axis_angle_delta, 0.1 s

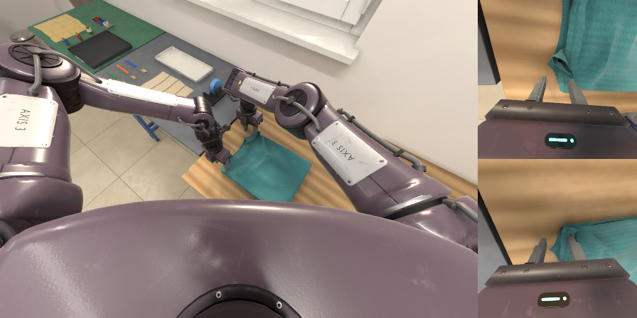R 577 -35 35, -9 -13 -99, -57 -81 16, 44. L 399 88 37, -10 -13 -99, -57 -81 16, 44. Base. Camera 119 4 666, 43 2 -90, 4 -100 0

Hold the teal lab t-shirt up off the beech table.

right position: 0.9 1.2 -0.1; rotation: 0.79 -0.61 -0.01 1.7
left position: 0.8 1.2 -0.2; rotation: 0.73 -0.68 0.00 2.0
base: 0.0 0.0 0.0
